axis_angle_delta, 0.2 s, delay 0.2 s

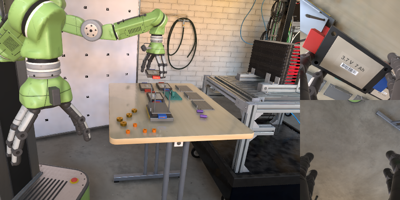R 411 -423 840, 0 0 -100, 61 79 0, 126, tips 18 -74 147, 18 74 147, -18 74 147, -18 -74 147. L 529 292 856, 0 -1 -100, -76 65 -1, 126, tips 19 76 146, 18 -70 147, -18 -51 152, -18 76 145. Base. Camera 678 -811 1099, -14 93 -33, 98 17 5

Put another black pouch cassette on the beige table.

right position: 0.0 0.0 0.0
left position: -6.8 9.2 -3.8; rotation: 0.33 0.42 0.85 0.9; gripper: 11.5; index: 0.0 1.2 0.3; middle: 0.0 0.9 0.1; ring: 0.0 -1.6 0.5
base: 0.0 0.0 0.0
